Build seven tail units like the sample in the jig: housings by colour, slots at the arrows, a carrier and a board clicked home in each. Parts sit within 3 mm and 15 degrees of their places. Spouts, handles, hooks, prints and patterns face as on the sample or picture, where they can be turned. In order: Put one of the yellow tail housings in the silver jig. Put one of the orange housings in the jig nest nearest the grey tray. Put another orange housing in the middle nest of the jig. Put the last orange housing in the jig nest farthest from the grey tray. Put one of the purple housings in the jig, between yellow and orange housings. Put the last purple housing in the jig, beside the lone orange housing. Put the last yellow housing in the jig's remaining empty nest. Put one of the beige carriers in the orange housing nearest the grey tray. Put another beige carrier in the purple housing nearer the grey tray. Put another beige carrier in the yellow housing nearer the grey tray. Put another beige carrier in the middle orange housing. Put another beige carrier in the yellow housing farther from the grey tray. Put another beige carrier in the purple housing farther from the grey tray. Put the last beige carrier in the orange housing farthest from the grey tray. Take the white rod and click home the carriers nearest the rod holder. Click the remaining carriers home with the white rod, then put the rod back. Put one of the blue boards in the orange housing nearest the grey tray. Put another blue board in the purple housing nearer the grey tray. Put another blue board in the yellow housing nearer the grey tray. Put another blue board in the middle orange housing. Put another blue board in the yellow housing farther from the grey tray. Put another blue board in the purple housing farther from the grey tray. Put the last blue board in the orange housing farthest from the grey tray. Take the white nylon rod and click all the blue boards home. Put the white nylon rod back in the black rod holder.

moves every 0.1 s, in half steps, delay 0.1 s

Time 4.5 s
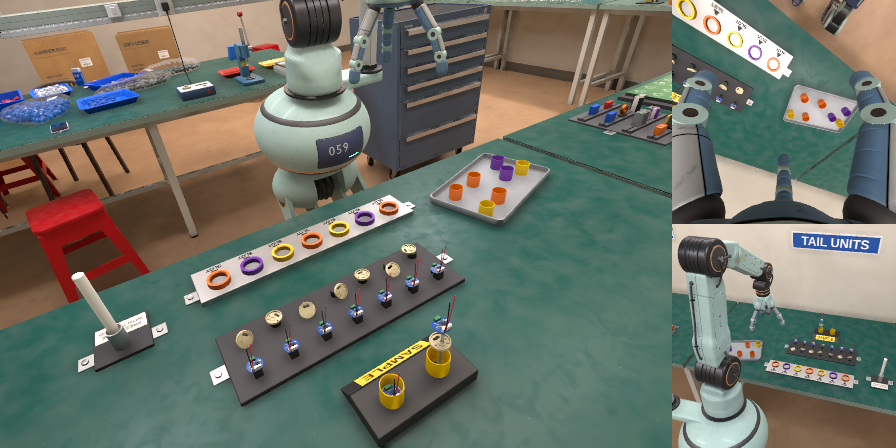C535 R521537418500600501585500553142t500418647i571541647m429541647e491431487

B505482500
B504486500
B502492500
hold
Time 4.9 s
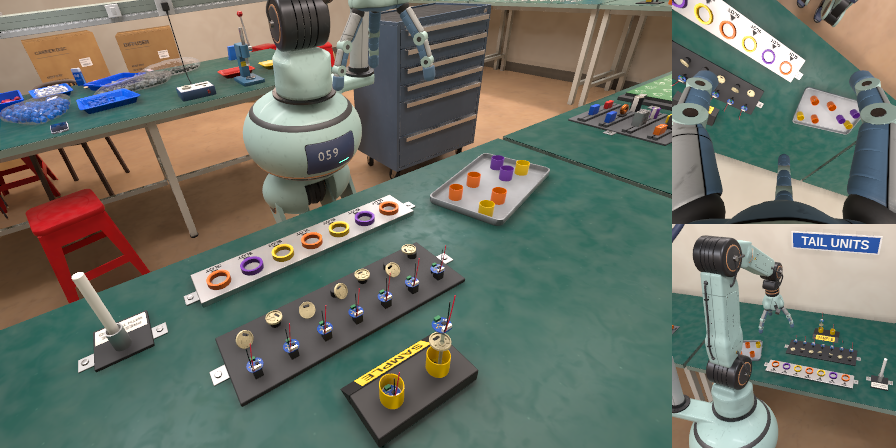C535 R515537412500600501585500553142t500418647i571541647m429541647e485431481

hold
hold
hold
hold
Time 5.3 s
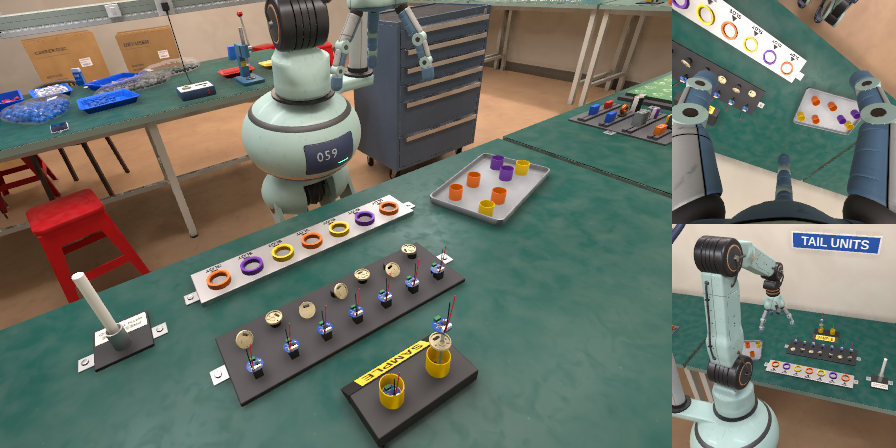C535 R515537412500600501585500553142t500418647i571541647m429541647e485431481

hold
hold
R500502500
R498514502e500514500
R498532502e500532502
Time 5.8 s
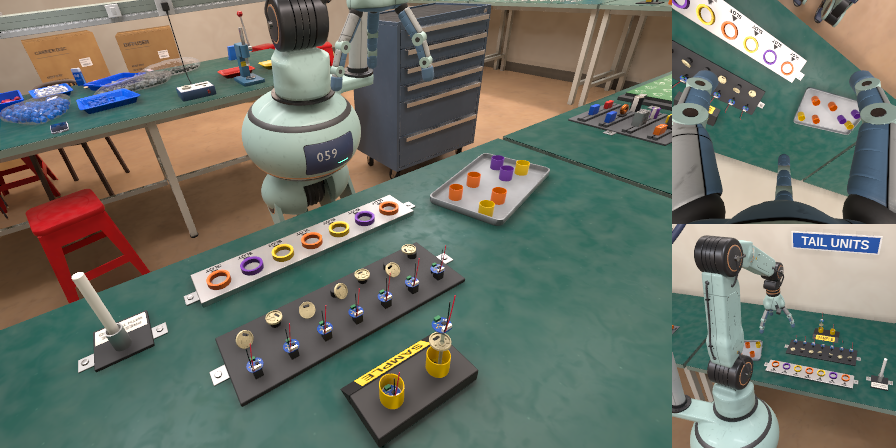C535 R515537412500600501585500553142t500418647i571541647m429541647e485431481

R499546504e500548500
R498548502500500500500e500550500
R500546498e500548500
R501540496e500546502
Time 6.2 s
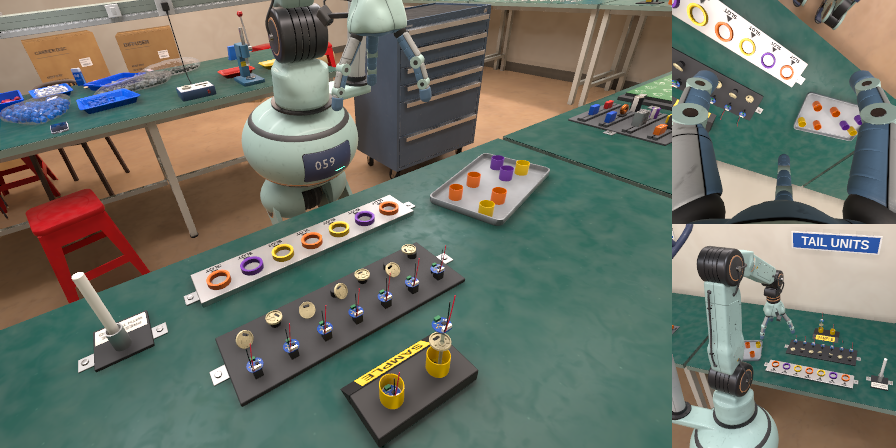C535 R514548412499600501585500553142t500418647i571541647m429541647e485443480

R502530498e497542507
R502518500e495534509
R502504500
hold
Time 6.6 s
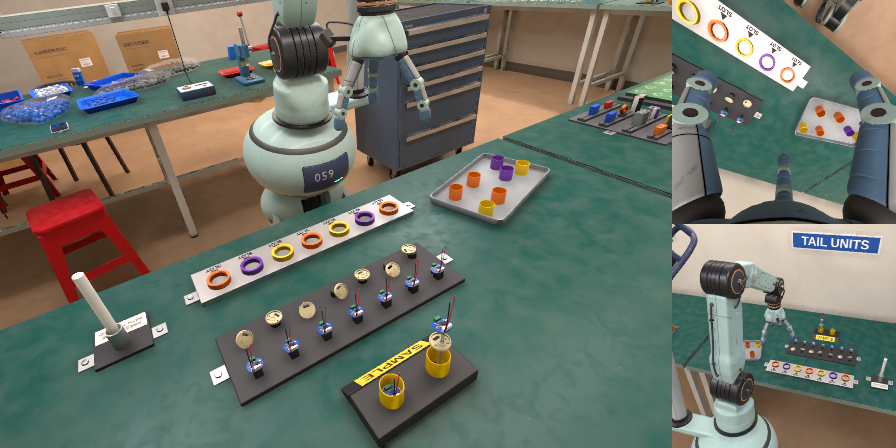C535 R515553412499600501585500553142t500418647i571541647m429541647e484450482

hold
hold
hold
R514508500500494500500
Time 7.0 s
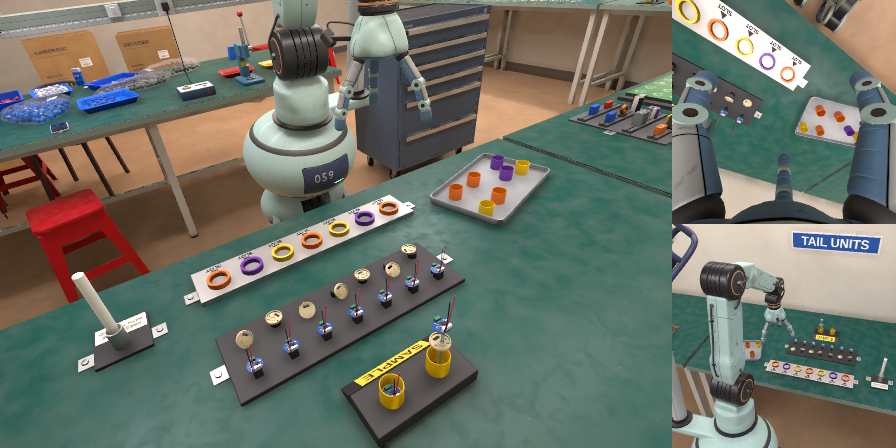C535 R515553412499600501585500553142t500418647i571541647m429541647e485449481

R532516496500486500500t500505500i495497500m505497500
R552526493500480500500t500512500i490494500m510494500
R568536492500478498500i490494500m510494500
R586546491498474498500t500510499i491495499m509495499
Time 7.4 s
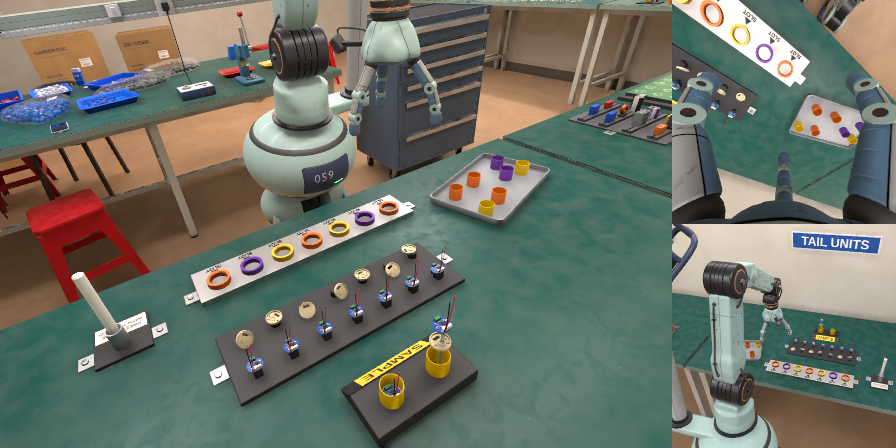C535 R521556411499600501580500561136t500424647i566538647m434538647e487450477

R600550489498472498500t500506500i491495500m509495500
R610554489500472498500t500505500i490495500m510495500
R614556488500472498500t500505500i490494500m510494500
R612556489500472498500t500507500i490494500m510494500
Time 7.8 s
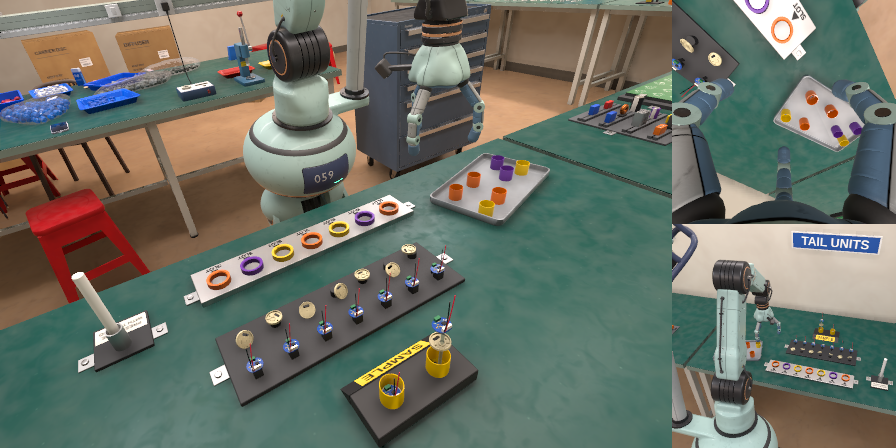C535 R542567409499600500566500575111t500434647i554531647m446531647e498456465

R608554489500472498500t500508500i490494500m510494500
R598550489500472498500t500508500i490494500m510494500
R582542492498476498500t500508500i490494500m510494500
R562534493498480498500t500508500i490494500m510494500
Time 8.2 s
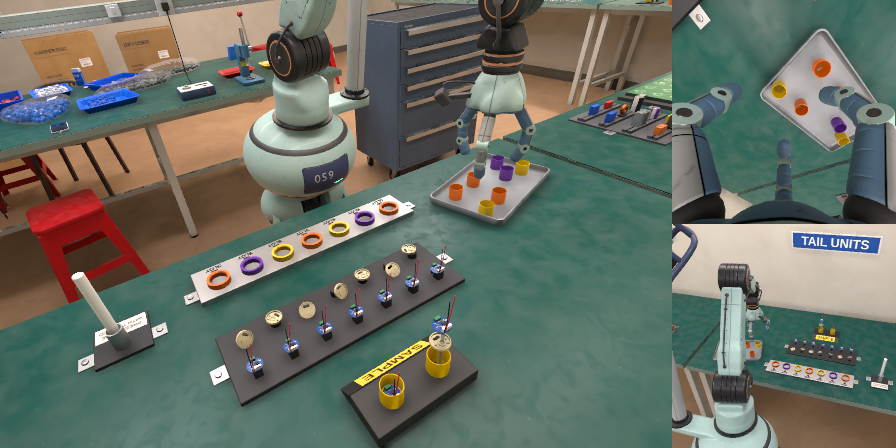C535 R565578406499600500548500588087t500443647i542524647m458524647e513467455

R542526495500484498500t500509500i489494500m511494500
R520514497500490498500t500511500i489494500m511494500
R506504499t500512500i490494500m510494500
Rt500512500i495497500m505497500
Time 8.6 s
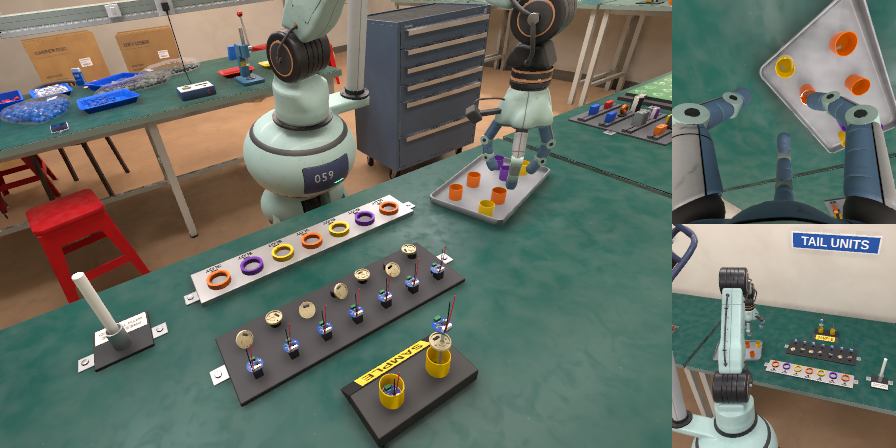C535 R575584405500600500537500593061t500454647i530517647m470517647e520473452

Rt500512500i496498500m504498500
R500500500t500506500
Rt500512496i483490493m517490493
Rt500505500i499500500m501500500
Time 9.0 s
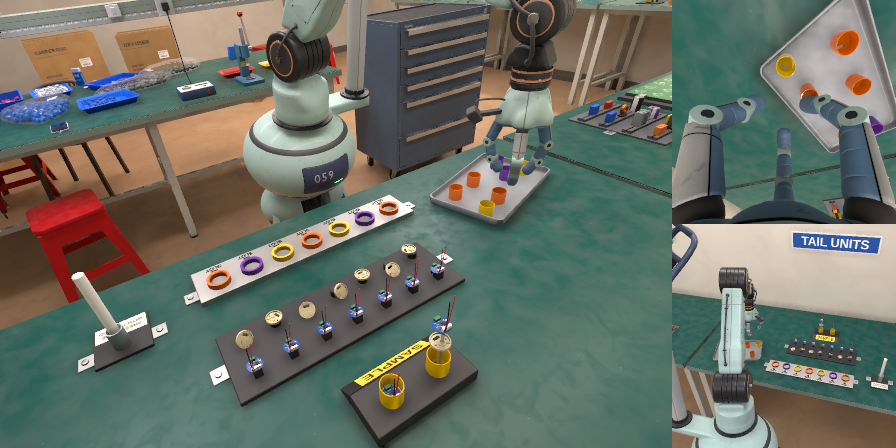C535 R575584405500600500537500593042t500468647i524514647m476514647e520473452

Rt500513496i486492493m514492493
Rt500499502i508504503m492504503
hold
hold
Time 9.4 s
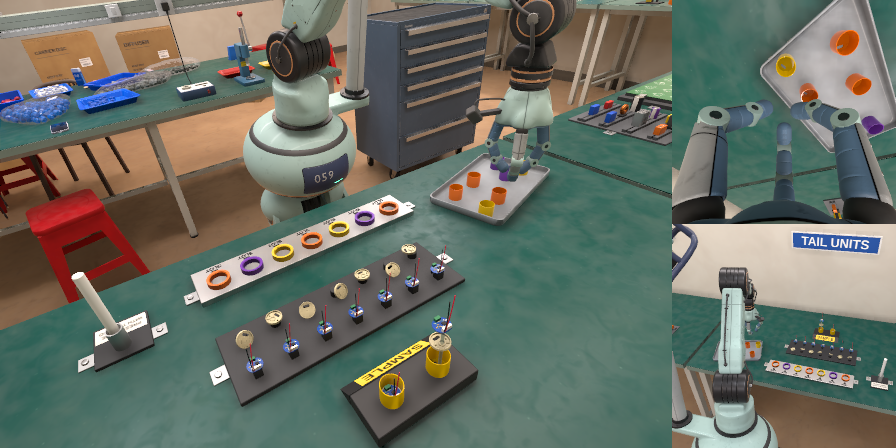C535 R575584405500600500537500593020t500478644i514508643m486508643e520473452

hold
hold
hold
R482512499
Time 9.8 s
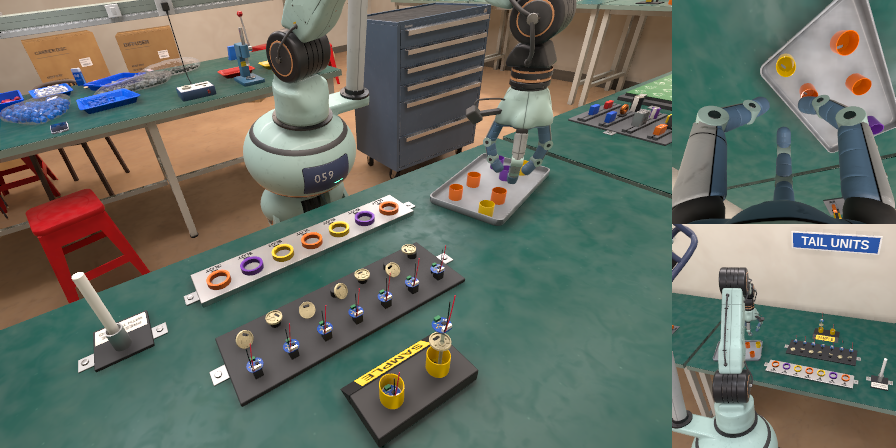C535 R575584405500600500537500593037t500473647i523513647m477513647e520473452

R463524496
R453532496
R457536497
R473538499
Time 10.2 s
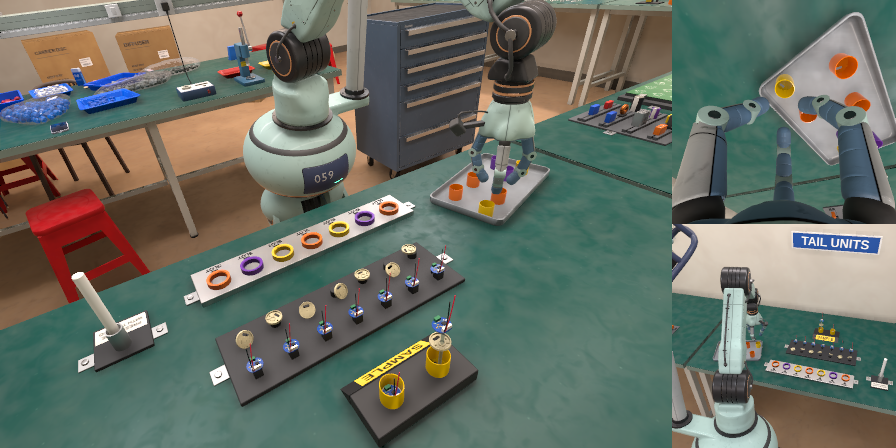C535 R567589404500600500537500593037t500473647i523513647m477513647e518472451

R491534497
R500518500
R500506500
hold
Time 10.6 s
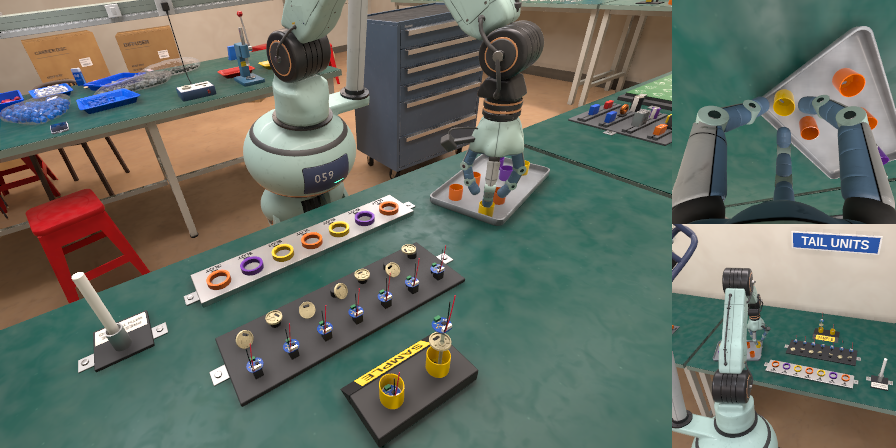C535 R565595404500600500537500593037t500473647i523513647m477513647e519474449

R500500500
R500502500
R500512500
R500524500
R502526500
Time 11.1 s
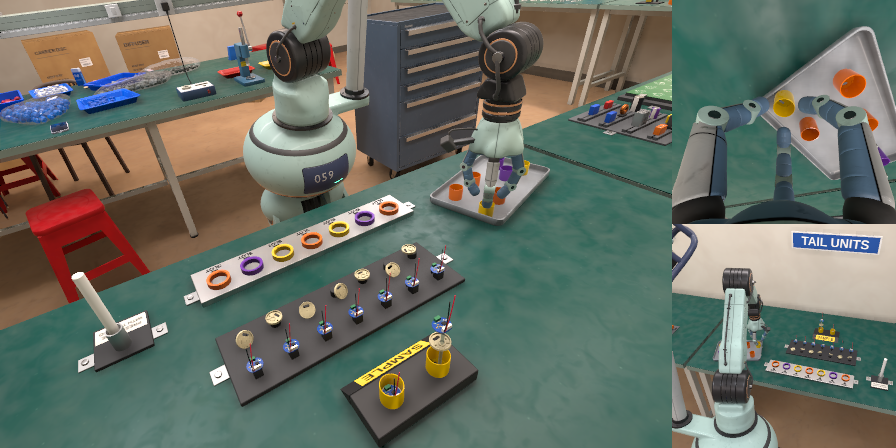C535 R565596404500600500537500593037t500473647i523513647m477513647e519474449

R500520500
R500510500
hold
hold
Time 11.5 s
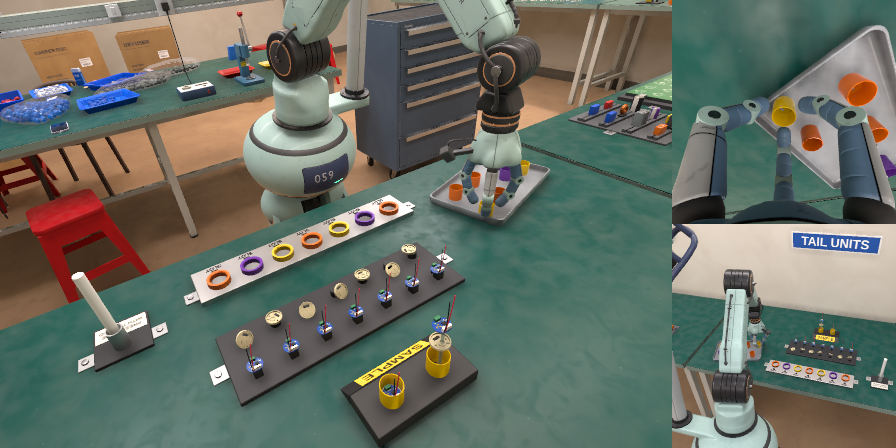C535 R565600404500600500537500593037t500473647i523513647m477513647e521476447

Rt500505500i495498500m505498500
hold
Rt500505500i495497500m505497500
Rt500505500i495497500m505497500
Rt500505500i495497500m505497500
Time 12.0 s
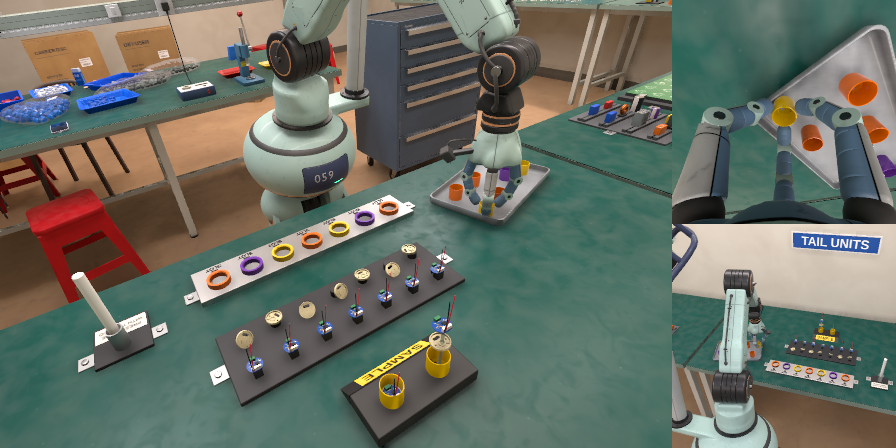C535 R565600404500600500537500593027t500478647i519511647m481511647e521476447

Rt500501499i499499499m501499499
Rt500502499i496498498m504498498
hold
hold
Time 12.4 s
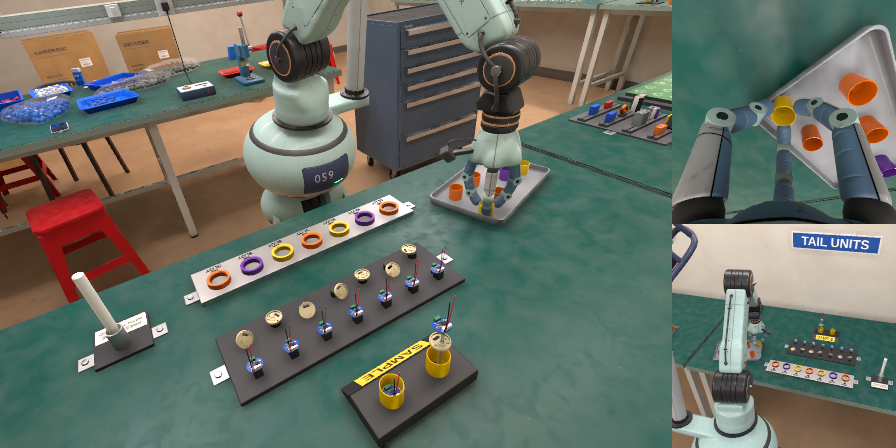C535 R565600404500600500537500593025t500479647i518510647m482510647e521476447

R500484502
R498466500502502500500
R488462500502514500500
R477470498500530500500
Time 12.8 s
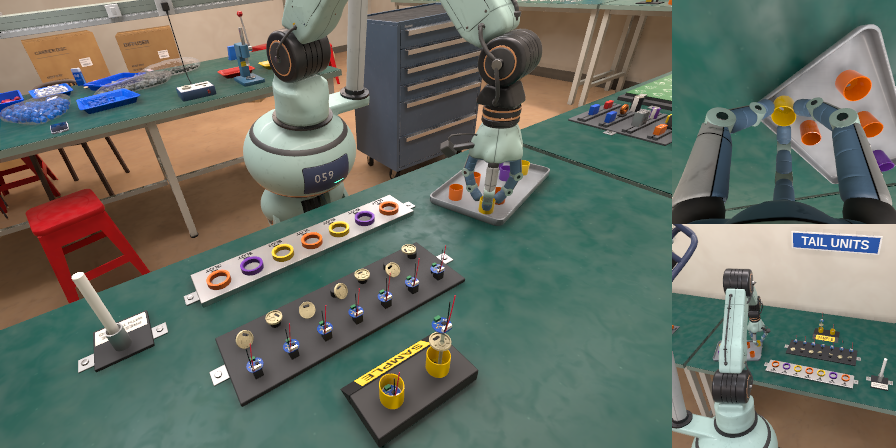C535 R565596404500600500539500592025t500479647i518510647m482510647e518473449

R465480496500548500500
R452492494500560500500
R442498494500570500500
R436498493502576500500
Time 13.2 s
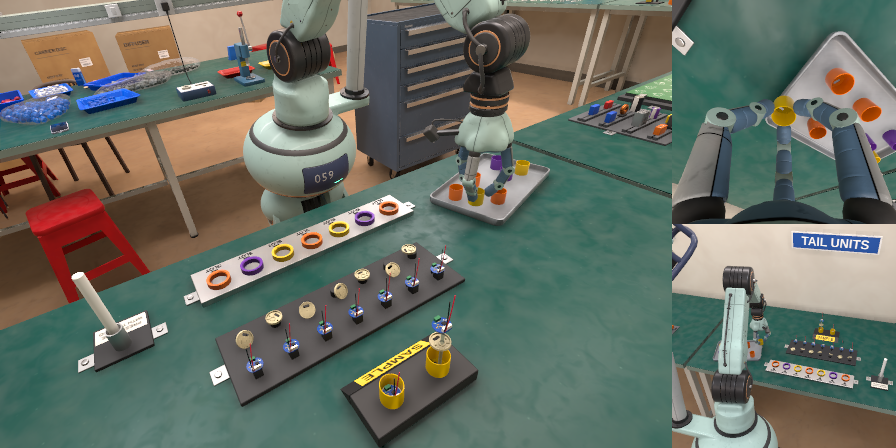C535 R556592403501600500570500571025t500479647i518510647m482510647e512469450

R428500492502582502500
R421500490500586502500
R419500490500592500500
R419498492500596500500
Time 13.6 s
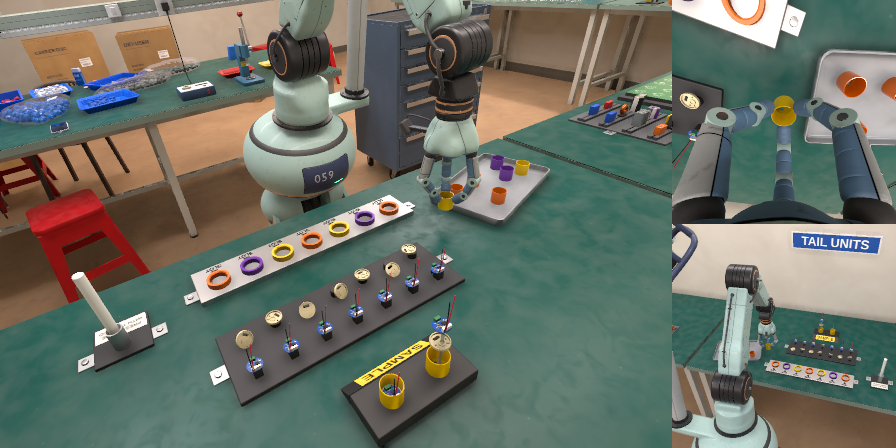C535 R542592402500600500597500524025t500479647i518510647m482510647e507466451

R419498492500598500500
R419498492500598502500
R419500492502598502500
R419500492502596500500
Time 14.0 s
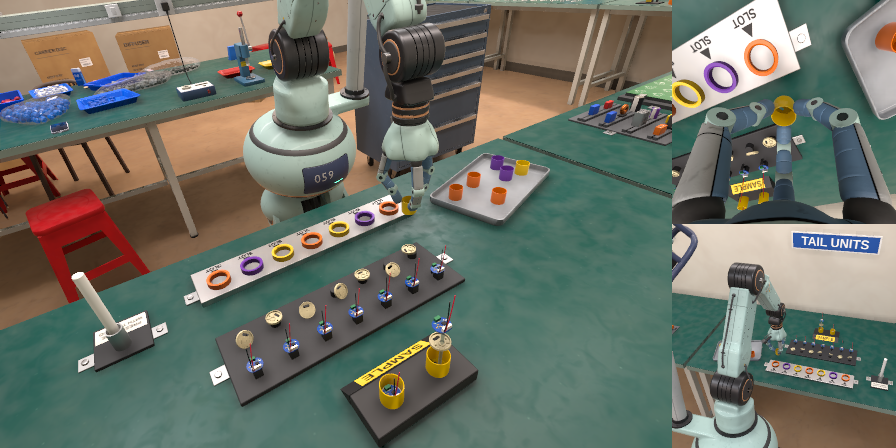C535 R524592400500600500588500452025t500479647i518510647m482510647e500463451

R421498491500594500500
R422498493500592502500
R428498492500588502500
R436498493500584500500
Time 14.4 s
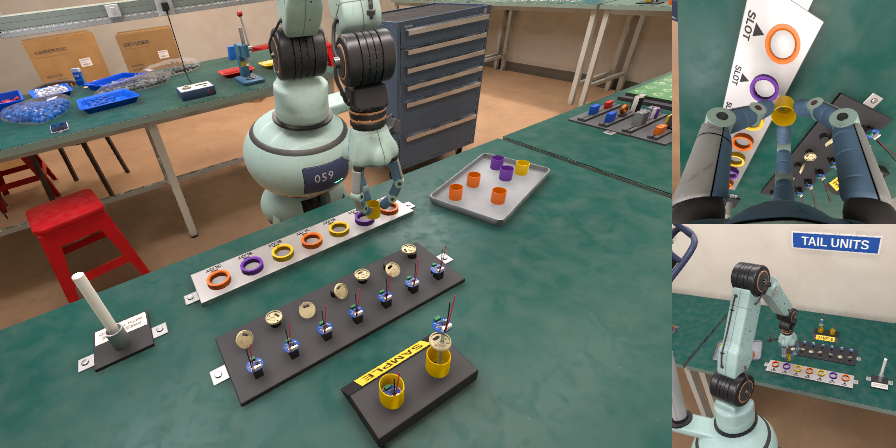C535 R505591398500600500527500404025t500479647i518510647m482510647e492461451

R448498493500576500500
R457500495500568502500
R469502497500558502500
R477502498500550500500
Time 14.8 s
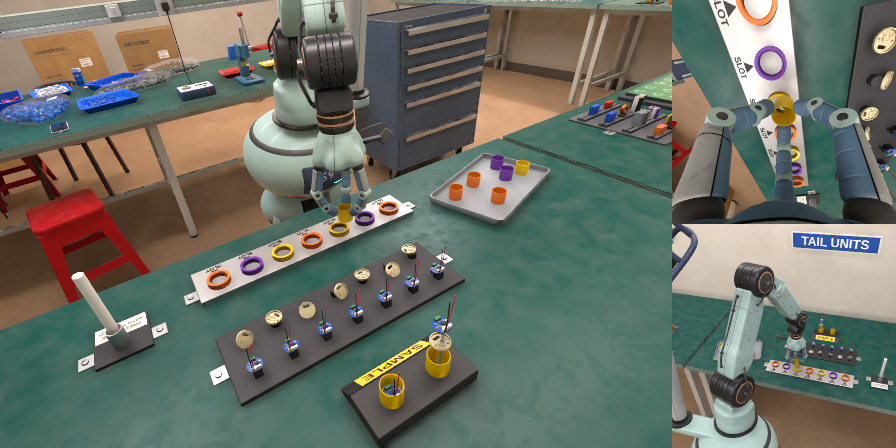C535 R495591397500600500478500402025t500479647i518510647m482510647e489461451

R486502498500530500500
hold
hold
hold
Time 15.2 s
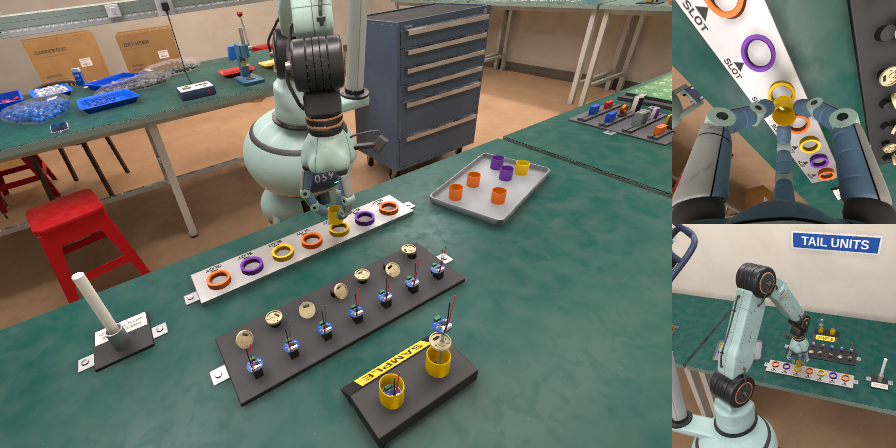C535 R492592397500600500455500411025t500479647i518510647m482510647e488461451

R505506503500502500500
R509514506
R507516505500502500500
R502514500498504500500
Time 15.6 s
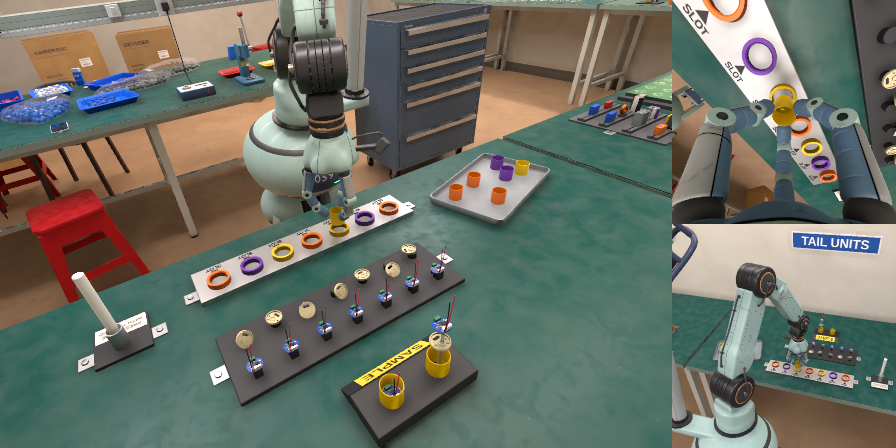C535 R493593398500600500454500411025t500479647i518510647m482510647e488461450

R500512500500512500500
R500510500500524500500
R500508500500540500500
R500506500500550500500
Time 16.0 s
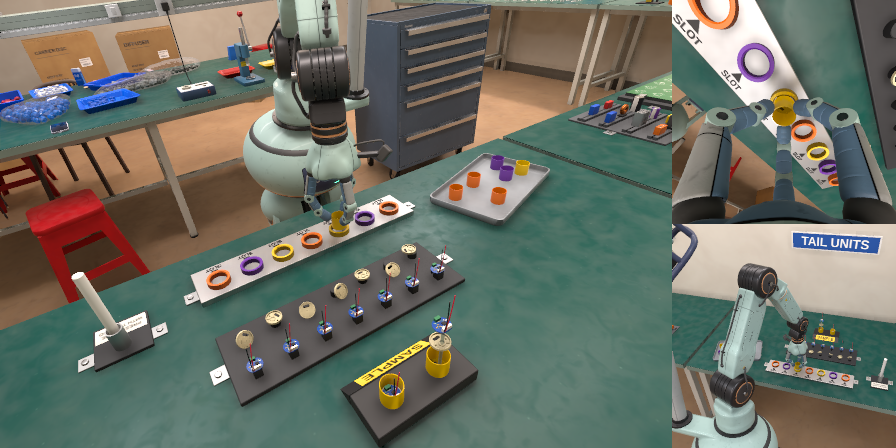C535 R493596398500600500446500416025t500479647i518510647m482510647e489462448

R500506500500544500500
R500508500500528500500
R500508500500514500500
R500508500
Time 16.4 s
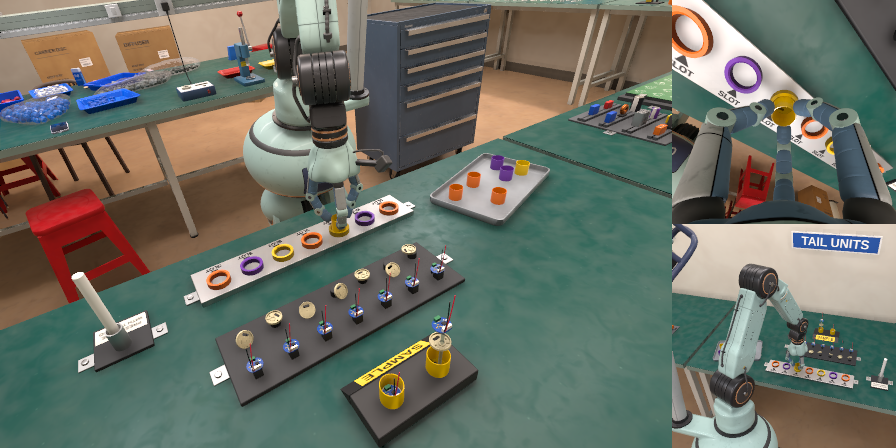C535 R493597398500600500423500436025t500479647i518510647m482510647e489463447

hold
hold
hold
Rt500501499i499499499m502499499
